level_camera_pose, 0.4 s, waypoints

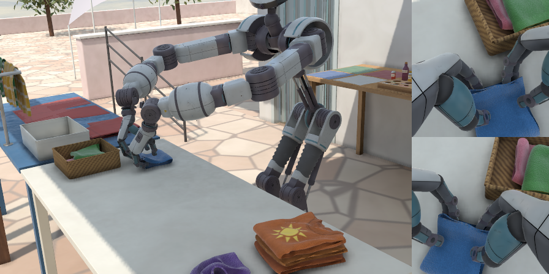R -322 699 2061, 61 78 -13, -76 52 -39, 34, tips 22 31 153, 30 85 154, 6 85 155. L -281 702 1986, 25 79 56, 76 -52 39, 35, tips 21 -30 153, 30 -86 154, 6 -86 155. Base. Camera 747, -2 30 95, 100 5 0
R419675765561578487424552461034t500500500i500500500m500500500 L430675746525579556576448539035t500500500i500500500m500500500 B500500500

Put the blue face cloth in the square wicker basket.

R416672765540591485416529453034 L427673744510591541585471544035
